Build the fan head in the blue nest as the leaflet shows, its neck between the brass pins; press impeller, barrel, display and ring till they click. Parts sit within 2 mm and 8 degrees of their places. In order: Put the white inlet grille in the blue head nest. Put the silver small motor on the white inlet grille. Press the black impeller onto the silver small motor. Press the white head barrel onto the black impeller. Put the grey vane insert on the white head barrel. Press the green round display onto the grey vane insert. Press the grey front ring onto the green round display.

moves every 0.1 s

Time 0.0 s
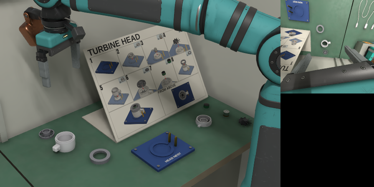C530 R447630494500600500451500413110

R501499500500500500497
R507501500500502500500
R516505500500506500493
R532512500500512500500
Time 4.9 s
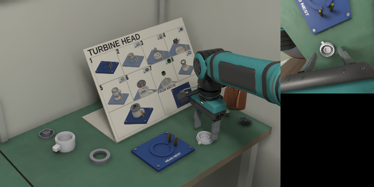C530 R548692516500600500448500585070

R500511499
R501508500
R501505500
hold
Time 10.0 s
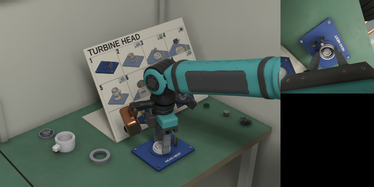C530 R513693500500600500538500407047

R500501500
hold
hold
R500500499500499501515
hold
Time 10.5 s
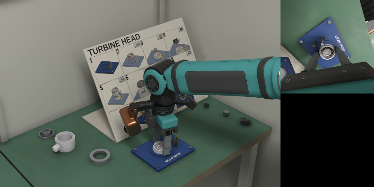C530 R513693500500600500538500408062

hold
R501499500500500500500
R501496500
R501492500
R503484501500501500500
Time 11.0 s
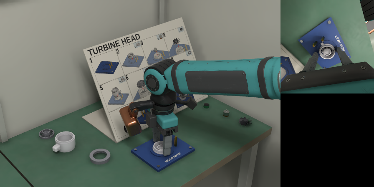C530 R513693500500600500538500408062

R506476504500504500500
R516473513500510500500
R529476524500518500500
R541484534500524500503
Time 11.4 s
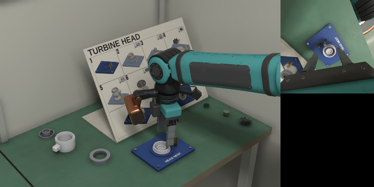C530 R517685503500600500530500404062

R548492540500528500500
R551498543500530499500
R552502544501531499500
R552504544501532499500
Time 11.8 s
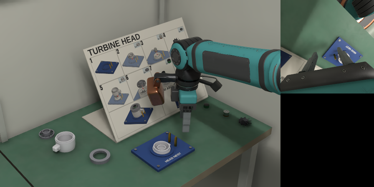C530 R533683517499600499497499400065

R552506543501531499500
R552507543501531499500
R552509543500531499500
R551510543500531499500
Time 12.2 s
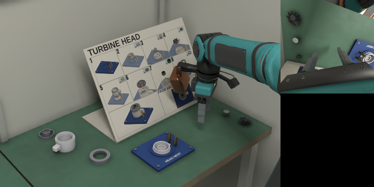C530 R550685532499600500462500408065

R550511542500530499500
R544510536501526499500
R535507528501520499500
R524505518501513499500
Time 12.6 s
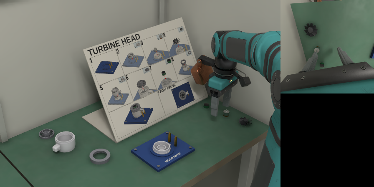C530 R564689545499600500435499424065

hold
hold
hold
hold
